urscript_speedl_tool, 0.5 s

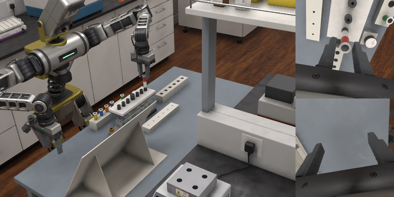R -452 950 1265, 0 100 0, -79 0 61, 80. L -76 865 1683, 0 100 0, -80 0 60, 29. Base. Camera 1071, -3 51 86, 100 7 0

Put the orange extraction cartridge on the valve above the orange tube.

speedl(in_tool([0.000, 0.000, 0.000, 0.00, 0.00, 0.00]), a=5) # right
rq_move(68) # right
speedl(in_tool([0.072, 0.055, -0.044, 0.00, 0.00, 0.00]), a=5) # left
rq_move(187) # left
set_base([0.000, 0.000, 0.000])
